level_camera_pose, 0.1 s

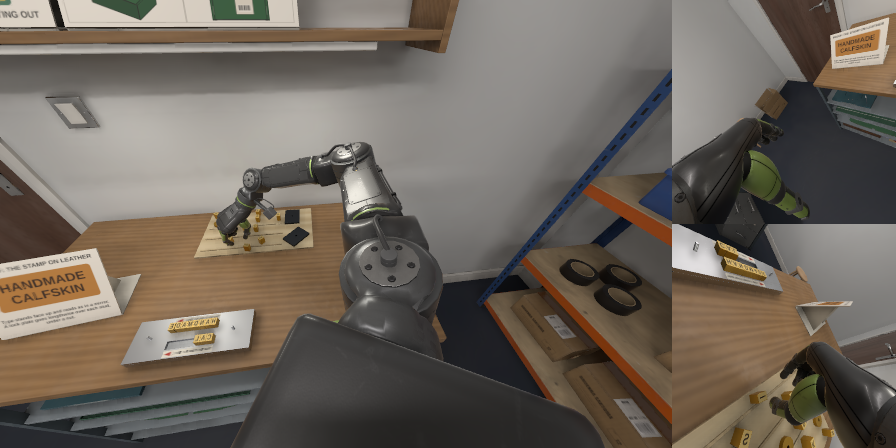R -317 527 504, -14 98 17, -79 0 -62, 17, tips 15 24 124, 16 69 126, 6 44 74, -10 40 66, -21 39 59. L -429 211 -301, 0 100 0, 94 0 -34, 96, tips 15 12 123, 21 -106 124, 4 -106 125, -13 -107 122, -28 -104 102. Base. Head -70 42. Camera 595, 0 67 74, 100 0 0
R421632376486598517421500438017t500500500i500500500m500500500r500500500l500500500 L393553175500600500594500466096t500500500i500500500m500500500r500500500l500500500 B500500500 E500500

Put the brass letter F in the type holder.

R421632391488596523410500456017m500499500l501500500
